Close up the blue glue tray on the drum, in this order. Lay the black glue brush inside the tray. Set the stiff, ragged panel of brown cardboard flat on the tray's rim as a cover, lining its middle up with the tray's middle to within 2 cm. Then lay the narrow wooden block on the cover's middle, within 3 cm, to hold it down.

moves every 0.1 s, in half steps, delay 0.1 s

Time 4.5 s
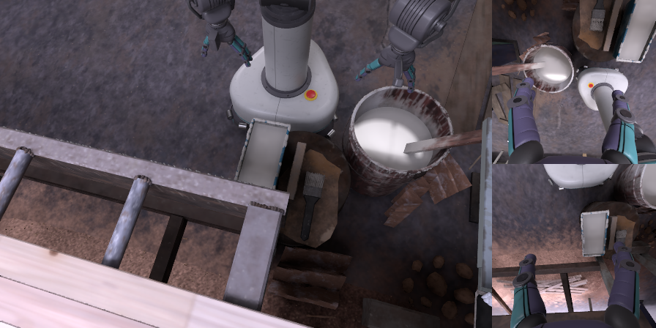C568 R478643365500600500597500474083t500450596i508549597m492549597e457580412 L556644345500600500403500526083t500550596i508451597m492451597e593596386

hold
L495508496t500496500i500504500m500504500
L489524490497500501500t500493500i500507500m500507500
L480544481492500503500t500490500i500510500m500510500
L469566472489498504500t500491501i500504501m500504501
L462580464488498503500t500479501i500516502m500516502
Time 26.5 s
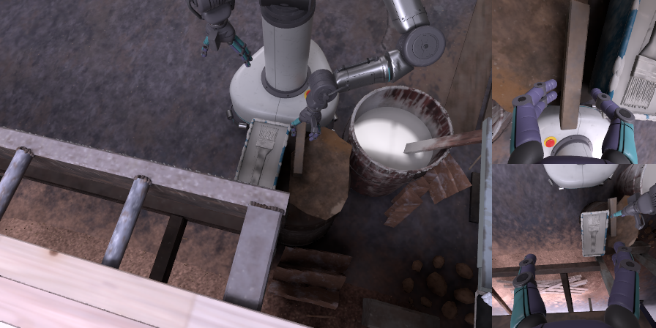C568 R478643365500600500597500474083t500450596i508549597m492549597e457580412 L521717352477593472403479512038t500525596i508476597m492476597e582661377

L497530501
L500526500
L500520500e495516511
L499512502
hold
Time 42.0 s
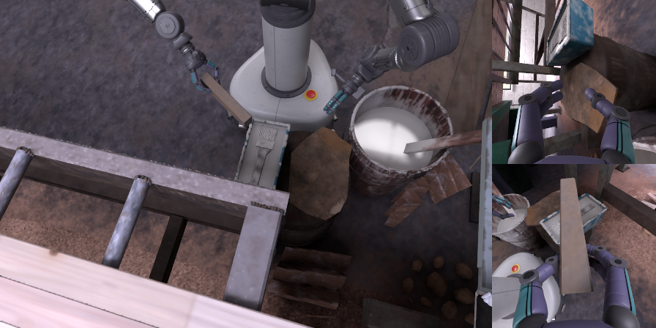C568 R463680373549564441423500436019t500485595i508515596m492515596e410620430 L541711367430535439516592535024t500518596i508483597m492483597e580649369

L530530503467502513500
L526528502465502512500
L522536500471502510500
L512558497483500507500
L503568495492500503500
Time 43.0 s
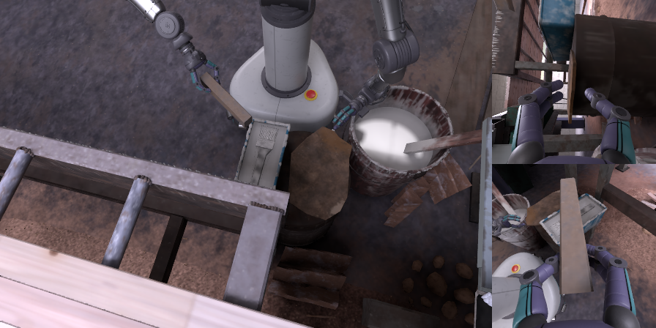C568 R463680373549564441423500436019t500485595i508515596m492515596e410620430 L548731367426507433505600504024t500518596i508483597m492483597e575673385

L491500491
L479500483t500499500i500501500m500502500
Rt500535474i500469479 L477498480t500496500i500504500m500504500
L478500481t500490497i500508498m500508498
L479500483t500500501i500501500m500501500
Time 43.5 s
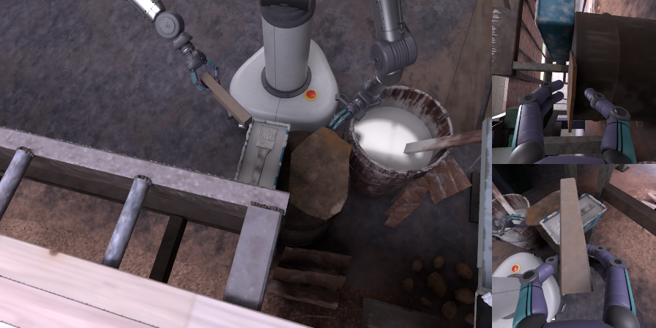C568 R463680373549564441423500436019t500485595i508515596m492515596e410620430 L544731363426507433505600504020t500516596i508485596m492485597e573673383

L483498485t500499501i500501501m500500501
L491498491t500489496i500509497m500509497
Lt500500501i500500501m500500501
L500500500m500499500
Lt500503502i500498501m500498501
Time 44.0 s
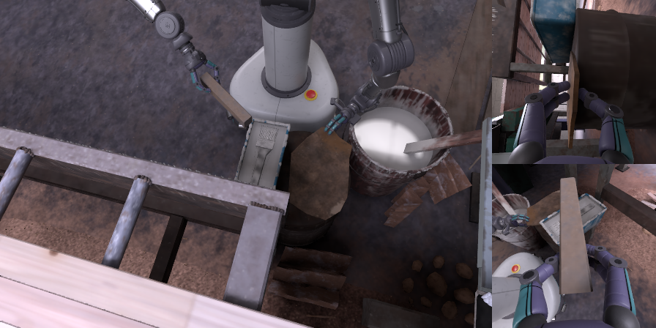C568 R463680373549564441423500436019t500485595i508515596m492515596e410620430 L541731361426507433505600504008t500509595i508490596m492491596e572672382

Lt500496500i500504500m500504500
Li500505500m500504500
Lt500495500i500505500m500504500
Lt500495500i500505500m500504500
Lt500495500i500505500m500504500
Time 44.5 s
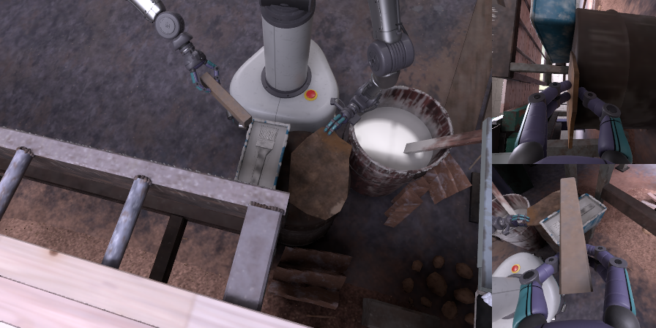C568 R463680373549564441423500436019t500485595i508515596m492515596e410620430 L541731361426507433505600504004t500508596i508493597m492492597e572673382

Lt500501500i500501500m500505500
Lt500491495i500507496m500506497
Lt500476482i500519488m500518489
Lt500468468i500527479m500526479
Lt500468465i500528478m500527478
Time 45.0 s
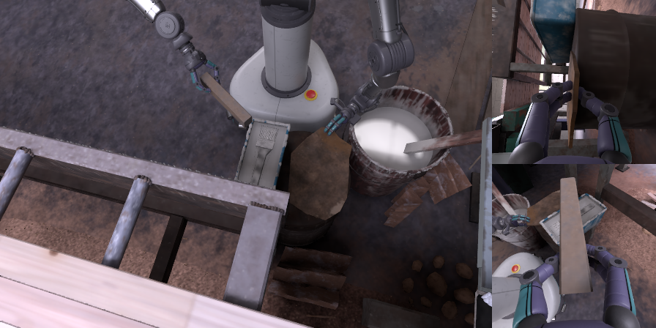C568 R463680373549564441423500436019t500485595i508515596m492515596e410620430 L541731361426507433505600504000t500506596i508495596m492495596e572673382

Lt500469467
hold
hold
L500494500498500504500
L502488501494500508500
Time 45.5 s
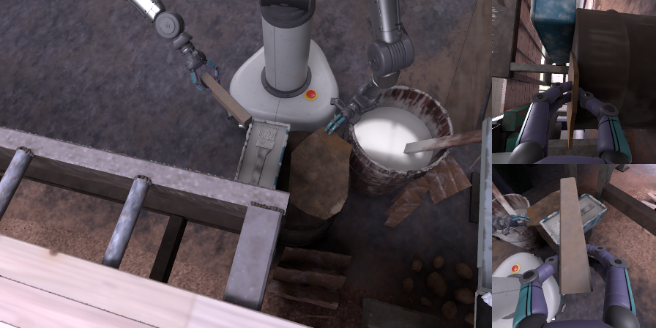C568 R463680373549564441423500436019t500485595i508515596m492515596e410620430 L541730361426506433505600504000t500505595i508495596m492495596e572673382

L503482499487500514500
L503474499482500518500
L504468500481500522500
L505464498480500523500t500470470m500528478
L504458497481500522500t500471471i500530476m500529477e510498503
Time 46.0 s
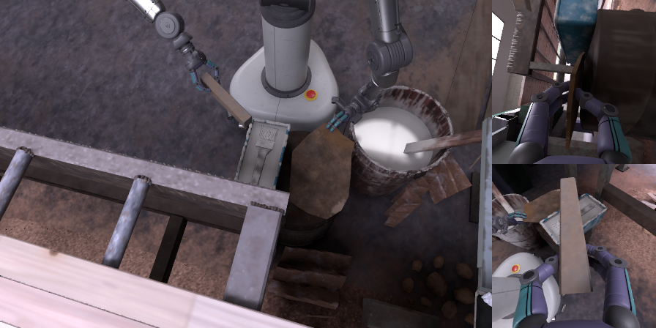C568 R463680373549564441423500436019t500485595i508515596m492515596e410620430 L542724361427485434489599490000t500503593i508494597m492494596e572675385

L502450496482500518500t500472473i500530475m500529476e522484491
L500436496487500514500e534464476
L496426494491500509500t500473475i500531473m500530474e544450470
L496424494494500508500e547446476
L495428496494500508500e546452487
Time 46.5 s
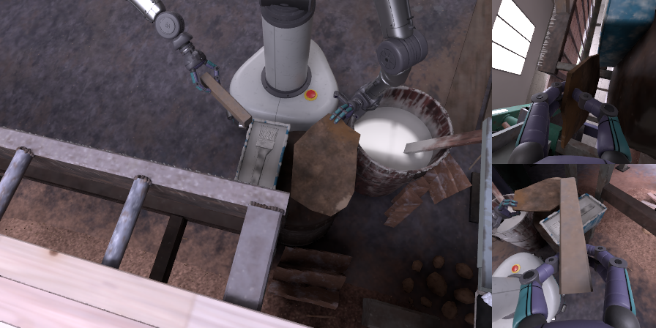C568 R463680373549564441423500436019t500485595i508515596m492515596e410620430 L542707359430468437476595478000t500502593i508493597m492494597e581665379

L497444496493500505500e539466497
L499462497e530478503
L499480497497500501500t500473476e516488503
hold
hold
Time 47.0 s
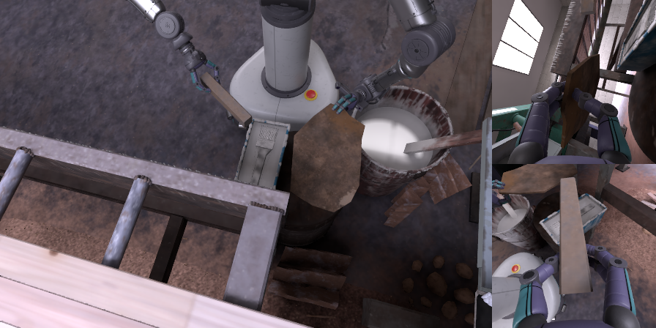C568 R463680373549564441423500436019t500485595i508515596m492515596e410620430 L541696358431463438473593475000t500502593i508493597m492494597e588659379

hold
L485502504t500474477i500532472m500531473
L467502508
L446504514
L429506517499498502500
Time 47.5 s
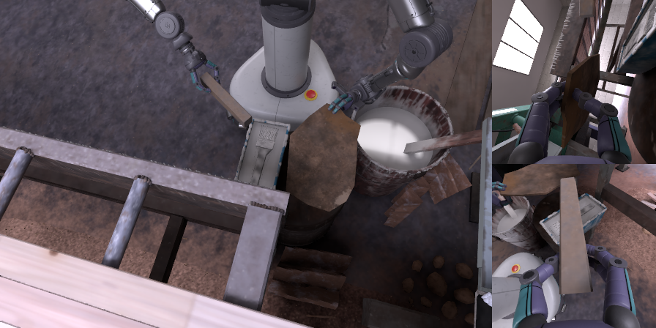C568 R463680373549564441423500436019t500485595i508515596m492515596e410620430 L537696360431463438473593475000t500502593i508493597m492494597e584661378

L421506517
L420506519500498500500t500474478m500531472
L420506519
L421506517500498500500
L422506518e450528511
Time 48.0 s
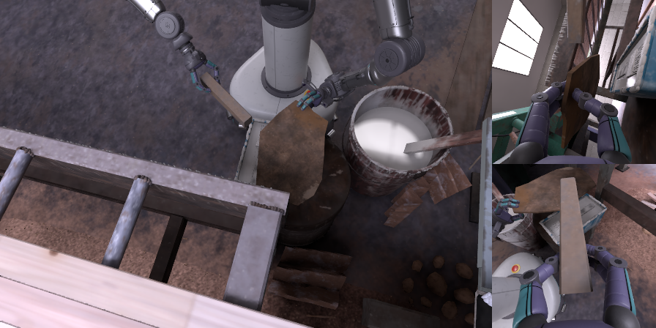C568 R463680373549564441423500436019t500485595i508515596m492515596e410620430 L515698364433462436472593474000t500503593i508493597m492494597e570669378

L428508516501498498500t500474479i500532471
L450520511505498494500
L472532507510500489500
L489538504511500487500
L497536501511500487500
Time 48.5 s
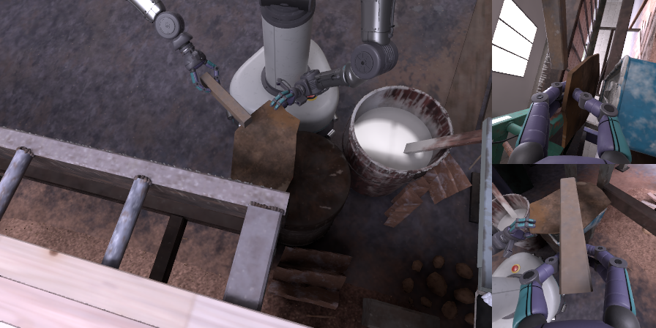C568 R463680373549564441423500436019t500485595i508515596m492515596e410620430 L501704368432469434478595479000t500503593i508494597m492494597e562674381

L500530500510500489500
L502526501510500489500
L502522501509500491500
L503516499508500493500t500477484i500526481m500525481
L500508500t500491495i500510495m500510495
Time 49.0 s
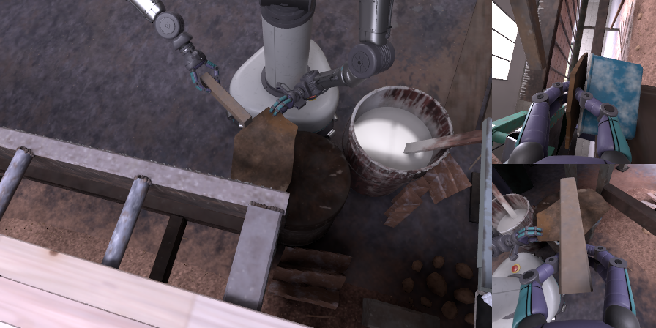C568 R463680373549564441423500436019t500485595i508515596m492515596e410620430 L501712368429482432487598487000t500505595i508495596m492495596e561675382

L500502500503500499500t500500499i500499500m500499500
Lt500500499
Rt500535475i500469478m500469479 Li500499500m500499500
Lt500500499i500499500
Lt500502500i500497500m500498500
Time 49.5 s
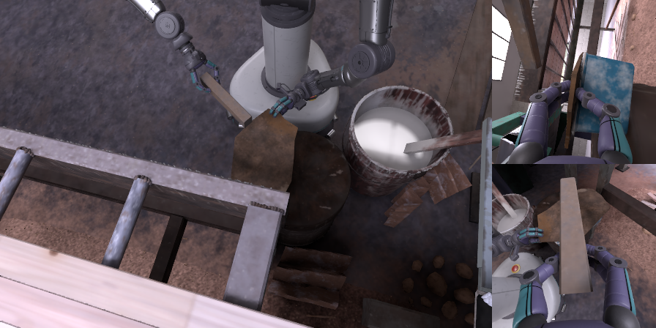C568 R463680373549564441423500436019t500484595i508515596m492515596e410620430 L501713368429484431488599489003t500507595i508492597m492492597e562675382

Lt500507500i500492499m500493499
Rt500536473i500470479m500471481 Lt500510501i500493500m500492500
Lt500508501m500494500
Lt500504501
Li500499500
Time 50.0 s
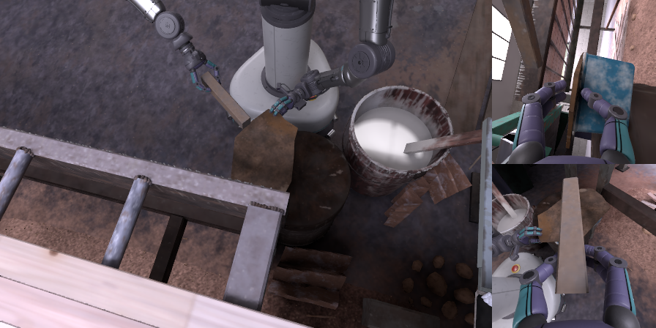C568 R463680373549564441423500436019t500483596i508514595m492514595e410620430 L501713368429484431488599489019t500516595i508485597m492485597e562675382

hold
hold
L512500512
L526500524
L539496530501498498500
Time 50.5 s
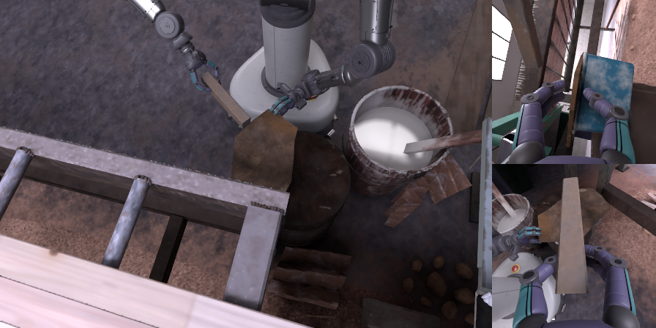C568 R463680373549564441423500436019t500483596i508514595m492514595e410620430 L503713369429484431488599489020t500516596i508485597m492485597e563675383

R503500499500502500500 L546490529502498496500
R508502497500506500500 L555478511508492493500
R515506492498512499500 L563464490517484488500e570462485
R525510485498522499500e503530475 L570454479521480484500
R535512479497530501500e513540455 L576448477522478482500
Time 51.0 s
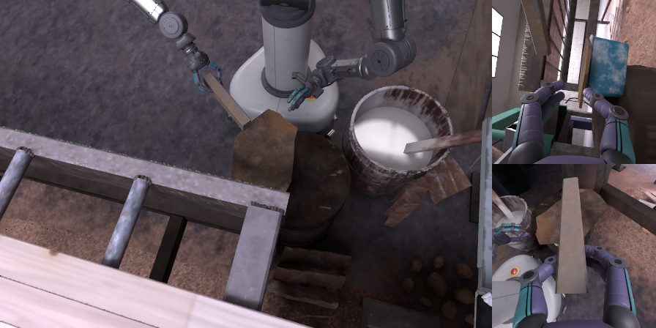C568 R465681371545564438419500441019t500483596i508514595m492514595e411624427 L518707372434496425496600498020t500516596i508485597m492485597e579667380

R541512475496534500500e521544443 L576450477522480482500
R543514476496536498500 L569454478521482484500
R544514475496536498500 L553464483517484488500
R544516473496536500500 L534476490510490494500
R544516473496536500500 L516488494504496497500
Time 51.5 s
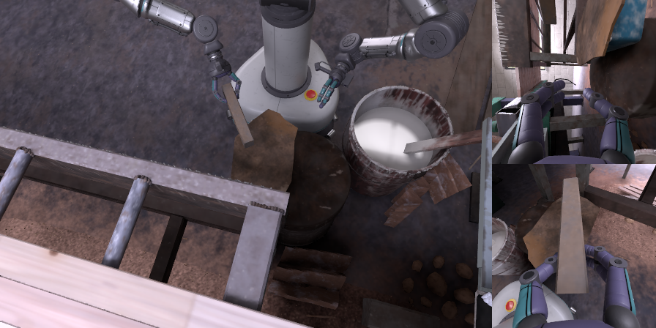C568 R476685364523562425405499470019t500483596i508514595m492514595e420635409 L535696366449519416510598517020t500516596i508485597m492485597e596652381

R544516475496538500500 L505496498
R544514475496538500500
R544514475496536500500 L500500500500500500500
R544516475496536500500
R544518475497536501500t500537472i500471481m500471483
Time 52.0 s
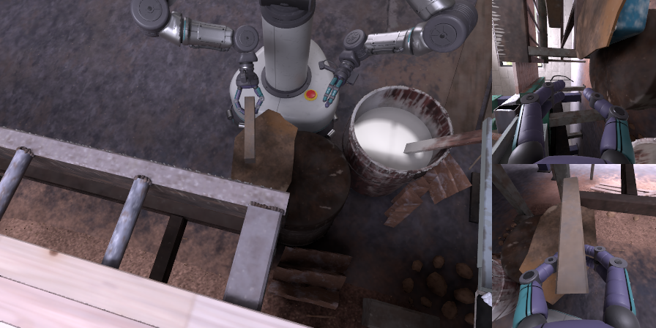C568 R488690357496559419400499505019t500483596i508514595m492514595e440646395 L537695366450521416510598518020t500516596i508485597m492485597e596651381

R539524475498530499500
R531530477498522499500
R519534485497512501500
R510534489
R504520495500500500500
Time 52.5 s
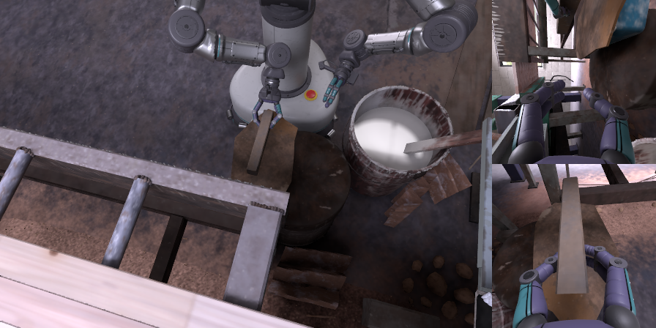C568 R496697351479557421403500526019t500483596i508514595m492514595e454654392 L537695366450520416510598518020t500516596i508485597m492485597e596651381

R501506498
hold
hold
R498510499503498499500
R496520498504498497500
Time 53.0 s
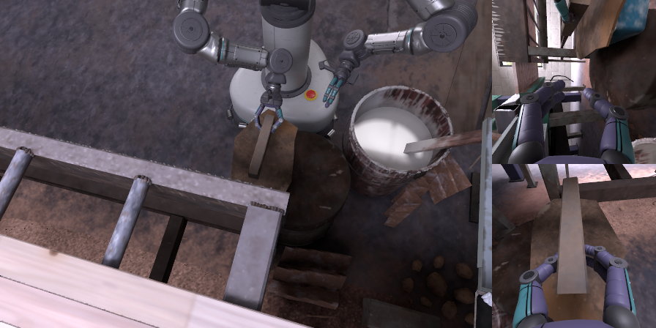C568 R496700350479558421403500526019t500483596i508514595m492514595e454654392 L537695366450520416510598518020t500516596i508485597m492485597e596651381

R496524498504498497500
R499522497503496499500
R498520499
R500516500t500531481i500476487m500477488
R500508500t500512496i500491497m500491497
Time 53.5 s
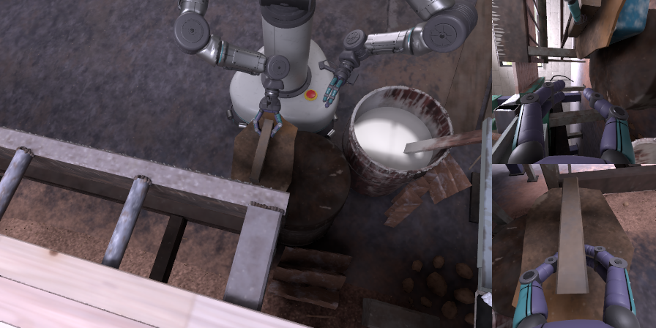C568 R495706350481560422403500523019t500483596i508514595m492514595e454657393 L537695366450520416510598518020t500516596i508485597m492485597e596651381

R500502500t500499500i500500501m500500501
Ri500501500m500500501
Rt500499500m500500499
Ri500500499m500500499
Rt500498499i500502499m500502499
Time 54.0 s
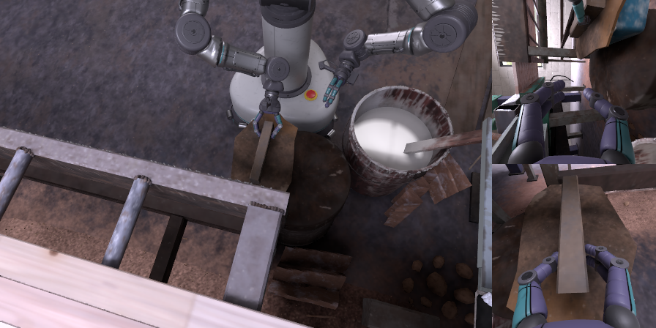C568 R495707350482560422403500523025t500481596i508516596m492516596e454657393 L537695366450520416510598518020t500516596i508485597m492485597e596651381

Rt500494499i500507500m500507500
Rt500492500i500508501m500508501
Rt500495500m500507501
hold
Ri500502500
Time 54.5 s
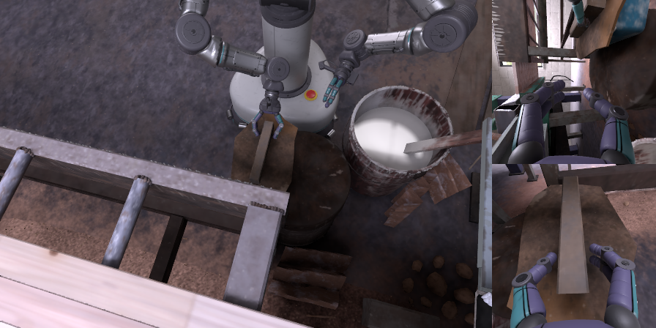C568 R495706350482560422403500523039t500474596i508524597m492524596e454657393 L537695366450520416510598518020t500516596i508485597m492485597e596651381

hold
hold
R502484505
R502468510
R494452517e479484497
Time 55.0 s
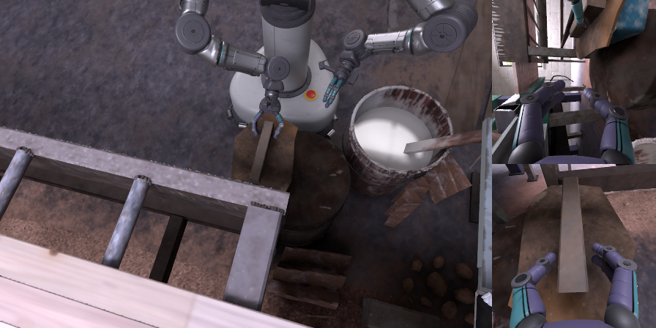C568 R496704351482560422403500523040t500474596i508525597m492525597e453655393 L537695366450520416510598518020t500516596i508485597m492485597e596651381

R484440523e467478499
R464440533
R445444540
R437450543
R440456540
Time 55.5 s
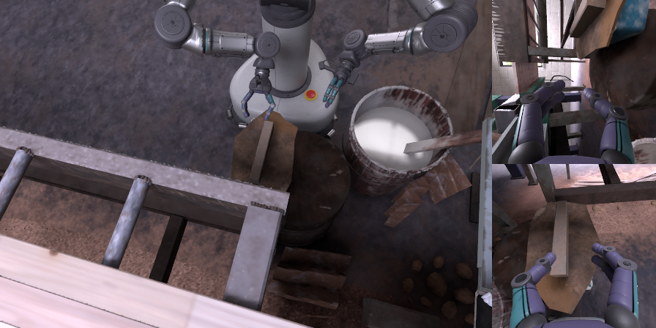C568 R487689359482560422403500523040t500474596i508525597m492525597e439647395 L537695366450520416510598518020t500516596i508485597m492485597e596651381

R454466531
R470478521
R486490511
hold
hold
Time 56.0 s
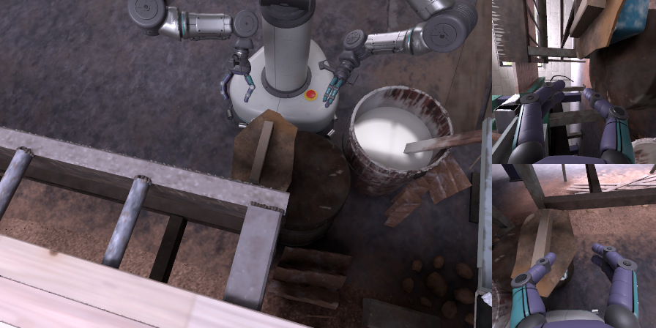C568 R478683365482560422403500523040t500474596i508525597m492525597e432643399 L537695366450520416510598518020t500516596i508485597m492485597e596651381

hold
hold
hold
hold
hold
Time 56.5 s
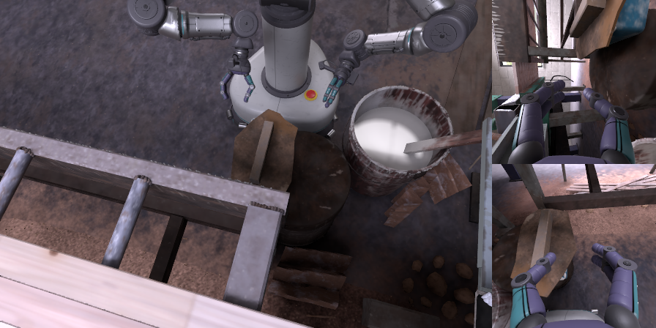C568 R478683365482560422403500523040t500474596i508525597m492525597e432643399 L537695366450520416510598518020t500516596i508485597m492485597e596651381

hold
hold
hold
hold
hold
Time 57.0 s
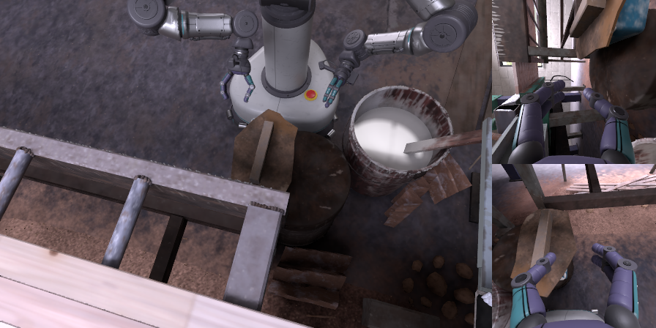C568 R478683365482560422403500523040t500474596i508525597m492525597e432644399 L537695366450520416510598518020t500516596i508485597m492485597e596651381

hold
hold
hold
hold
hold
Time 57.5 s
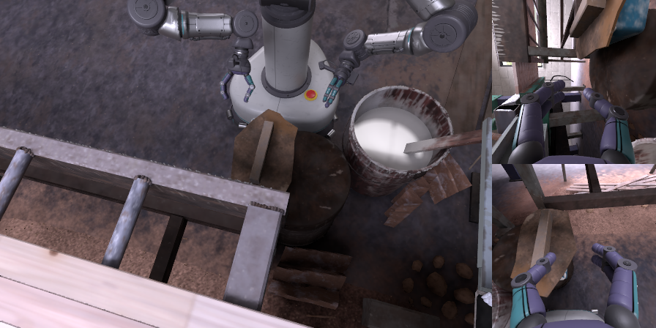C568 R478683365482560422403500523040t500474596i508525597m492525597e432644399 L537695366450520416510598518020t500516596i508485597m492485597e596651381

done
